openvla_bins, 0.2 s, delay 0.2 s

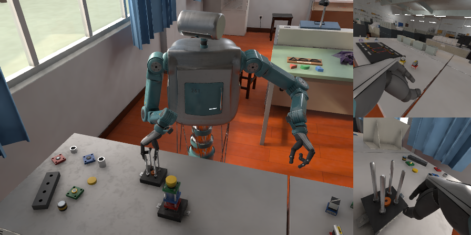R -128 198 1355, 7 98 19, -99 9 -6, 14, tips 15 26 125, 15 67 126, 7 43 74. L 509 195 1193, -56 82 -9, -67 -39 63, 11, tips 15 -28 124, 15 -66 125, 6 -44 74. Base. Camera 1770, -4 -83 -55

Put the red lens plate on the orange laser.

99 121 132 120 140 136 133 128 122 128 128 134 128 128 128 128 128 128 128 128 128 128 32 128 128 128 128 128 128 128 128 128 128 128 128
